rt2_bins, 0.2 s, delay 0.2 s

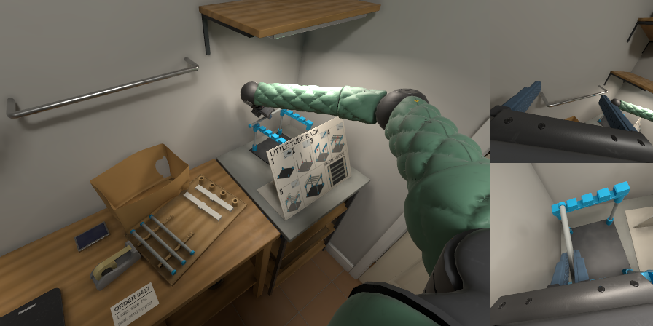R 946 -472 210, 29 -55 -79, -93 -37 -8, 11. L 620 332 679, 91 -40 -7, -39 -92 6, 110. Base. Head -22 45. Camera 138 -29 810, 65 -26 -71, -37 -93 0

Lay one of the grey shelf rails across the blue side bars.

0 133 114 123 127 127 126 255 128 128 128 128 128 128 0 128 128 128 128 128
